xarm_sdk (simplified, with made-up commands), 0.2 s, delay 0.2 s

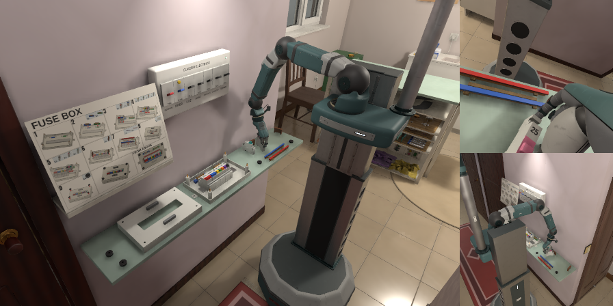R -49 -443 68, -25 -24 -94, 42 85 -32, 42, tips 15 6 124, 15 82 125, 6 44 66. Base. Camera 1144 347 936, -63 -54 -56, -66 75 3
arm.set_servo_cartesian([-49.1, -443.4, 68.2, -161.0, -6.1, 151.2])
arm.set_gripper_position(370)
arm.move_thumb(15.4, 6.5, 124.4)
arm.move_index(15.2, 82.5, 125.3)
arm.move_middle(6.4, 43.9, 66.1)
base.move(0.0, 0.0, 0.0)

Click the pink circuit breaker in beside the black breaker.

arm.set_servo_cartesian([-48.8, -443.8, 81.2, -161.0, -6.1, 151.2])
arm.set_gripper_position(240)
arm.move_thumb(16.9, 31.0, 122.6)
arm.move_index(17.6, 55.5, 120.4)
arm.move_middle(6.4, 45.0, 62.4)
